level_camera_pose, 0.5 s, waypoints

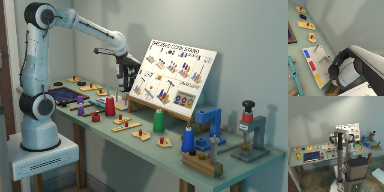R -95 577 2024, 4 100 -2, 34 1 94, 48, tips 22 32 177, 34 101 178, 8 102 178, -14 61 79, -32 60 72. Base. Camera 1490, 0 30 96, 100 0 0
R476644756504600498534501594048t500500500i500500500m500500500r500500500l500500500 B500500500

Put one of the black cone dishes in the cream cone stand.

R476647756504600498535501594034t499509498i500496499m501495499l501500500
